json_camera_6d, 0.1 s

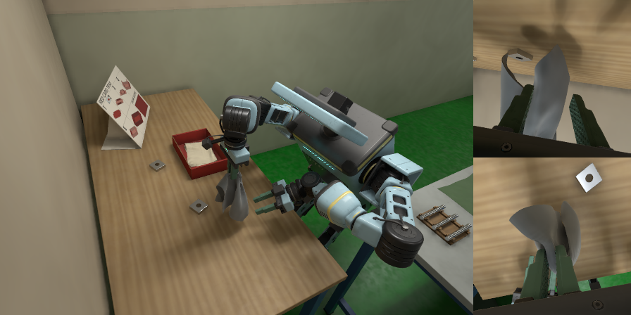R -14 53 916, -7 77 64, -45 -59 67, 11. L 77 174 1016, -90 38 22, 7 63 -78, 46. Base. Camera 1688, 6 -77 -63
{"right": {"position": [-0.014, 0.053, 0.916], "rotation": [-0.891, 0.239, -0.386, -0.448, -0.594, 0.668], "gripper": 0.011}, "left": {"position": [0.077, 0.174, 1.016], "rotation": [0.438, 0.679, 0.590, 0.074, 0.626, -0.776], "gripper": 0.046}, "base": [0.000, 0.000, 0.000]}

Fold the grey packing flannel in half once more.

{"right": {"position": [-0.014, 0.051, 0.914], "rotation": [-0.891, 0.239, -0.386, -0.448, -0.594, 0.668], "gripper": 0.006}, "left": {"position": [0.076, 0.170, 1.017], "rotation": [0.433, 0.673, 0.599, 0.082, 0.632, -0.770], "gripper": 0.046}, "base": [0.000, 0.000, 0.000]}
